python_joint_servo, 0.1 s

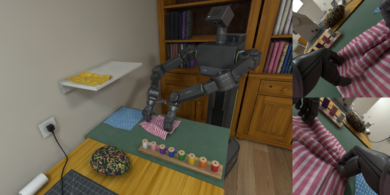R joints 51 45 -71 88 42 -47 37, 590 -205 12, 2 1 -100, 97 25 2, 0, tips 13 35 102, 18 42 105, 2 42 105, -10 36 101, -23 40 92. L joints 82 0 -117 72 49 -66 105, 570 -47 20, 0 0 -100, -98 -22 0, 43, tips 13 -8 105, 17 -63 105, 3 -64 105, -11 -64 102, -23 -65 92. Torso joints 671. Base. Camera 1197 505 673, -58 -68 -45, -73 68 -9
right.servo_j([0.896, 0.787, -1.234, 1.537, 0.726, -0.814, 0.640])
right.gripper.move(0.000)
right.move_thumb(0.013, 0.035, 0.102)
right.move_index(0.018, 0.042, 0.105)
right.move_middle(0.002, 0.042, 0.105)
right.move_ring(-0.010, 0.036, 0.101)
right.move_little(-0.023, 0.040, 0.092)
left.servo_j([1.431, -0.007, -2.048, 1.254, 0.857, -1.150, 1.840])
left.gripper.move(0.043)
left.move_thumb(0.013, -0.008, 0.105)
left.move_index(0.017, -0.063, 0.105)
left.move_middle(0.003, -0.064, 0.105)
left.move_ring(-0.011, -0.064, 0.102)
left.move_little(-0.023, -0.065, 0.092)
torso.move(0.671)
base.move(0.000, 0.000, 0.000)

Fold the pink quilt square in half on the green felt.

right.servo_j([0.890, 0.784, -1.238, 1.526, 0.728, -0.806, 0.638])
right.move_thumb(0.018, 0.066, 0.082)
right.move_index(0.014, 0.017, 0.090)
right.move_middle(0.005, 0.030, 0.099)
right.move_ring(-0.010, 0.038, 0.102)
left.servo_j([1.431, -0.008, -2.048, 1.250, 0.858, -1.149, 1.838])
left.gripper.move(0.025)
left.move_thumb(0.014, -0.025, 0.103)
left.move_index(0.017, -0.052, 0.104)
left.move_middle(0.003, -0.057, 0.104)
left.move_ring(-0.011, -0.058, 0.102)
left.move_little(-0.023, -0.059, 0.092)
